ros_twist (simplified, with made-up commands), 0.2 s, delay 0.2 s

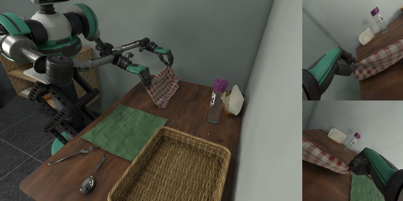R 534 119 130, 47 1 -88, 88 0 47, 0, tips 14 41 125, 21 50 126, 5 50 125, -12 47 122, -27 49 109. L 536 402 129, 47 1 -88, -88 -1 -47, 0, tips 17 -43 123, 25 -57 126, 5 -52 126, -13 -47 121, -28 -49 109. Base. Camera 944 -634 589, -39 74 -55, 89 46 -2

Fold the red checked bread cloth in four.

right_twist: {linear: {x: -0.133, y: 0.004, z: -0.127}, angular: {x: 0.01, y: 0.18, z: 0.00}}
right_gripper: {position: 0.000}
right_thumb: {thumb_x: 0.000, thumb_y: 0.000, thumb_z: 0.000}
right_index: {index_x: 0.000, index_y: 0.000, index_z: 0.000}
right_middle: {middle_x: 0.000, middle_y: 0.000, middle_z: 0.000}
right_ring: {ring_x: 0.000, ring_y: 0.000, ring_z: 0.000}
right_little: {little_x: 0.000, little_y: 0.000, little_z: 0.000}
left_twist: {linear: {x: -0.132, y: 0.000, z: -0.127}, angular: {x: 0.00, y: 0.15, z: -0.04}}
left_gripper: {position: 0.000}
left_thumb: {thumb_x: 0.000, thumb_y: 0.000, thumb_z: 0.000}
left_index: {index_x: 0.000, index_y: 0.000, index_z: 0.000}
left_middle: {middle_x: 0.000, middle_y: 0.000, middle_z: 0.000}
left_ring: {ring_x: 0.000, ring_y: 0.000, ring_z: 0.000}
left_little: {little_x: 0.000, little_y: 0.000, little_z: 0.000}
cmd_vel: {linear: {x: 0.000, y: 0.000}, angular: {z: 0.00}}
